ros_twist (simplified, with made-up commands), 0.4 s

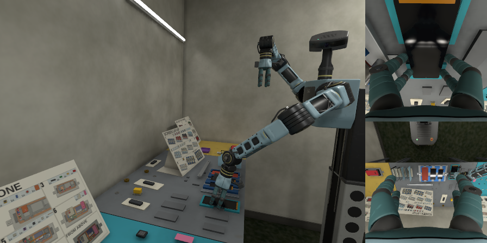R 348 30 573, 0 0 -100, 0 100 0, 112, tips 19 -66 131, 19 66 131, -19 66 131, -19 -66 131. L 535 342 22, 27 0 -96, 0 100 0, 69, tips 18 43 131, 19 -42 131, -19 -36 131, -19 37 131. Base. Camera 430 1224 521, 30 -94 -15, -95 -31 2

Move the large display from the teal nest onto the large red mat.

right_twist: {linear: {x: -0.001, y: 0.000, z: 0.000}, angular: {x: 0.00, y: 0.00, z: 0.00}}
right_gripper: {position: 0.112}
right_thumb: {thumb_x: 0.000, thumb_y: 0.000, thumb_z: 0.000}
right_index: {index_x: 0.000, index_y: 0.000, index_z: 0.000}
right_middle: {middle_x: 0.000, middle_y: 0.000, middle_z: 0.000}
right_ring: {ring_x: 0.000, ring_y: 0.000, ring_z: 0.000}
left_twist: {linear: {x: -0.001, y: 0.002, z: 0.004}, angular: {x: -0.01, y: 0.00, z: 0.16}}
left_gripper: {position: 0.054}
left_thumb: {thumb_x: 0.000, thumb_y: 0.000, thumb_z: 0.000}
left_index: {index_x: 0.000, index_y: 0.000, index_z: 0.000}
left_middle: {middle_x: 0.000, middle_y: 0.000, middle_z: 0.000}
left_ring: {ring_x: 0.000, ring_y: 0.000, ring_z: 0.000}
cmd_vel: {linear: {x: 0.000, y: 0.000}, angular: {z: 0.000}}
